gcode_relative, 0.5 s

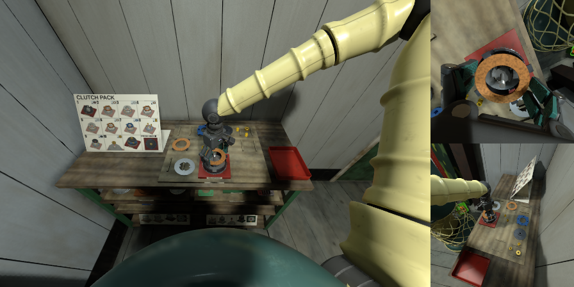R 553 -46 897, 0 0 -100, -63 78 0, 98. Base. Head -5 45. Camera 132 -8 1395, 71 -7 -71, -9 -100 0

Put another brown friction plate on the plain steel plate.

G91 G1 X0.3 Y-0.3 Z-22.4 A-0.1 B0.1 C0.5 S93.7
